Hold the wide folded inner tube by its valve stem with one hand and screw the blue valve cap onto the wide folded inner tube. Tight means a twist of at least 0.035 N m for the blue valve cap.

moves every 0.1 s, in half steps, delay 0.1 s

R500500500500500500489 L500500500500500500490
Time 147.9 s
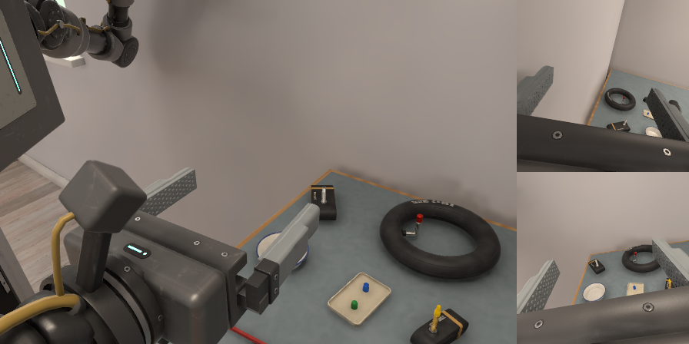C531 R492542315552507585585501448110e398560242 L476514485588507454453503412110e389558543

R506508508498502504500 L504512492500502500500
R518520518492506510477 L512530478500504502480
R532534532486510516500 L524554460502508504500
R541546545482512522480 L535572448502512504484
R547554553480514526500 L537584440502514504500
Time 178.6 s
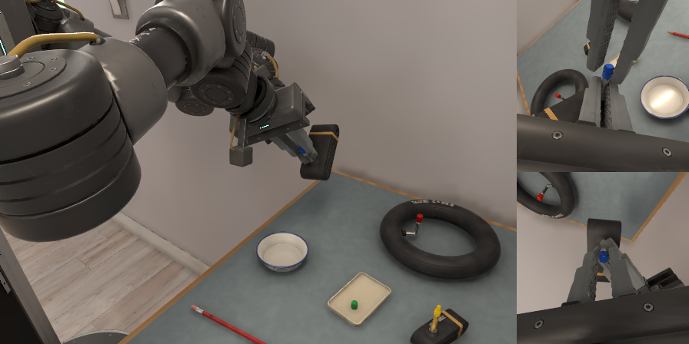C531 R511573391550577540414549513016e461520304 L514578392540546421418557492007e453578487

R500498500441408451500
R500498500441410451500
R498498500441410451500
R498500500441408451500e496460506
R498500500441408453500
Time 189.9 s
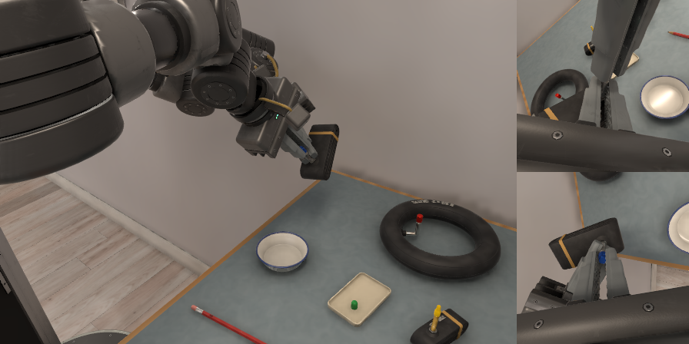C531 R511573391550577540452563439009e460513305 L514578392540546421419557492007e453578487

R500500500561592549500
R500500500559590547500
R500500500559590547500
R500498500559592549500e502530504 Le500502500
R500498500559592549500
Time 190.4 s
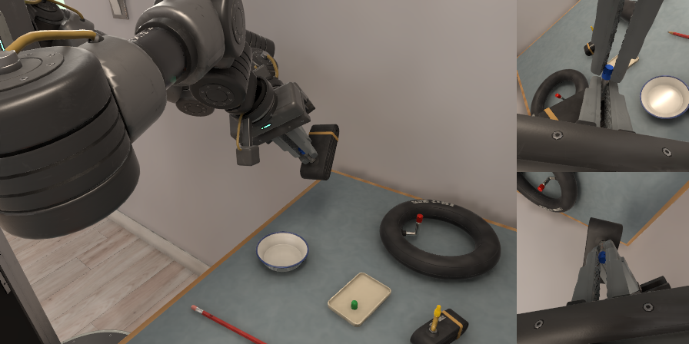C531 R511574391550577540413542527009e461523304 L514578392540546421419557492007e453578487

R500498500559592549500
R500498500559592547500
R500500500559592547500
R500500500559592547500e500528508
R500500500555584545500
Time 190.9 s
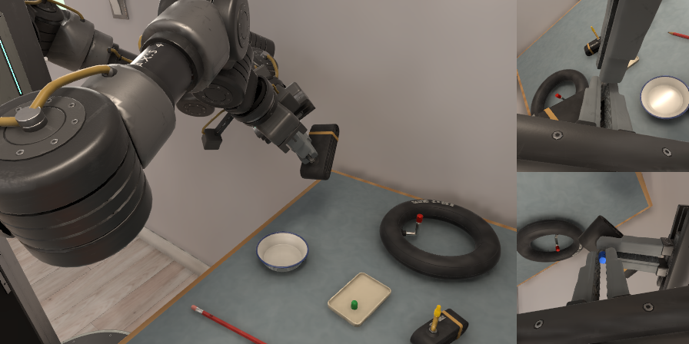C531 R511573391550577540467474591009e461532307 L514578392540546421419557492007e453578487

R500500500538556530500
R500500500516524512500
hold
hold
R500498500500500500510
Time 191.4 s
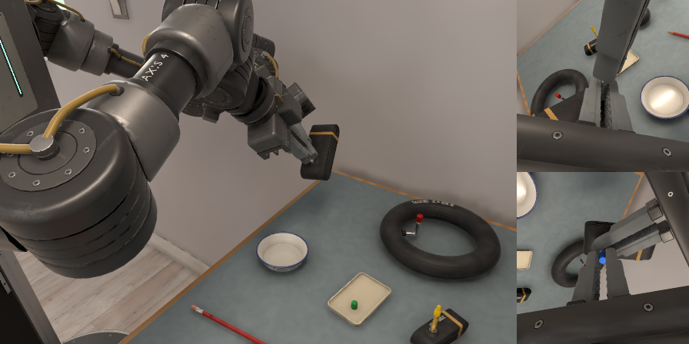C531 R511574391550577540503452588009e461534307 L515578392540546421418557492007e453578487

R500498500500500500507
hold
hold
R498500500496494496500
R498500500478464480500
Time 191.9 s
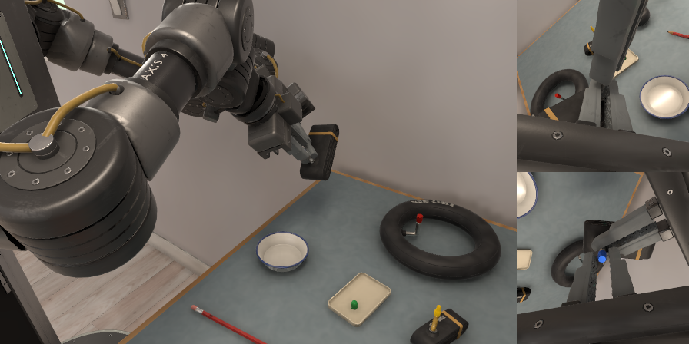C531 R511573391550577540503452588016e461534307 L514578392540546421418557492007e453578487

R500500500456432463500
R500500500445414455500
R500498500441410453500e502462492
R498498500441410451500
R498498500441410451500
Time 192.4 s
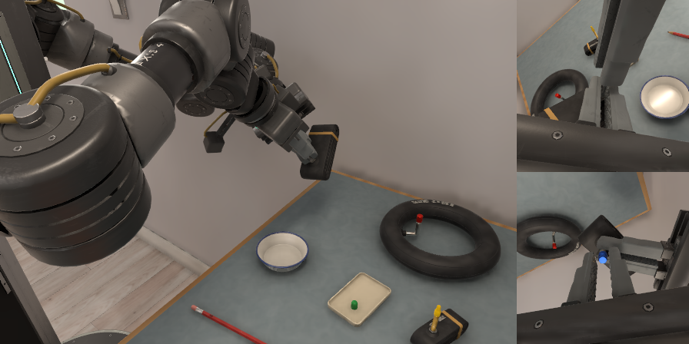C531 R511573392550577540434504575016e461527305 L514578393540546421418557492007e453578487

R498500500441410451500
R500500500441408451500
R500498500441408453500e496464494
R500498500441408451500
R498498500441410451500
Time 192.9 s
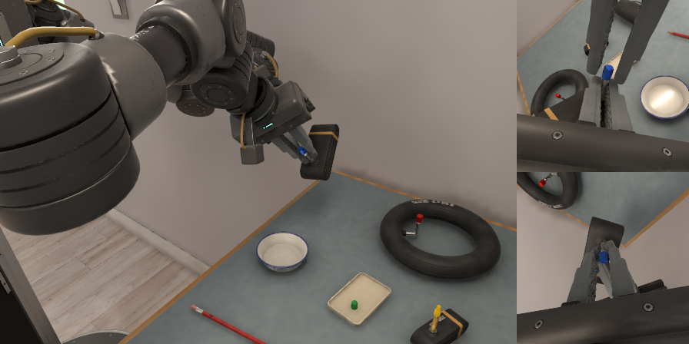C531 R511573392550577540416553502016e461521305 L514578392540546421418557492007e453578487

R498500500441410451500e496458502
R500500500441410453500
R500500498441408453500
R498498500441408453500
R498498500443408451500
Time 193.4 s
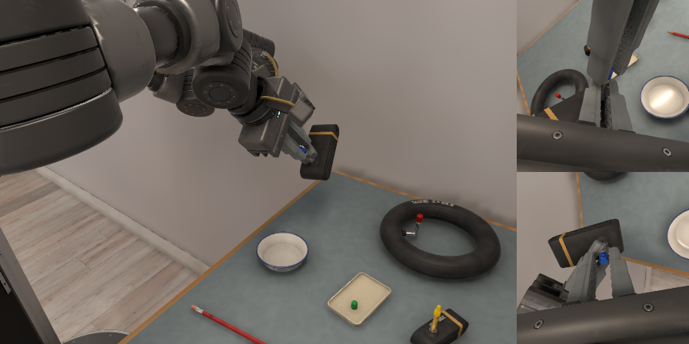C531 R511574391550577540481555418016e460510305 L514578393540546421418557492007e453578487

R498498500441408451500
R500500498443410451500e494462510
R500498500441410451500
R500500500441408451500
R498498500441408451500
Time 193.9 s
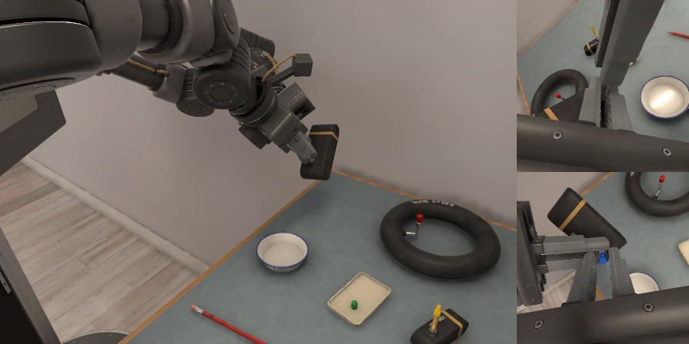C531 R511573392550577540563499423016e458500308 L514578393540546421418557492007e453578487

R498500500441410451500
R500498500441410451500e490458520
R500500500441410453500
R498500498441408453500
R498500500445414455500
